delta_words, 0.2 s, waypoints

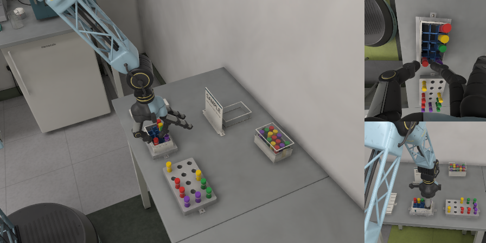R -141 817 806, 5 100 3, 92 -6 39, 24, tips 0 -25 176, 30 122 159, 0 23 178, -30 124 158. Base. Camera 910, -4 68 73, 100 5 0

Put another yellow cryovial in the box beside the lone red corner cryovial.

R right 3 up 18 near 7 ccw 3 open 1t500499499i500503497m500500500r500500500
